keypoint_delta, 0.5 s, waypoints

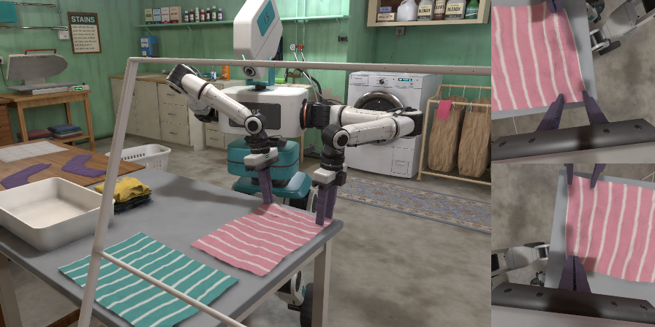R 69 517 1234, 15 99 -8, -62 3 -79, 2. L 233 527 1115, -6 100 6, 62 -1 79, 46. Base. Camera 553, 0 30 95, 100 1 0

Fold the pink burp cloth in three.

R500500500502500504497500497 L506507500488499505488497505 B500500500
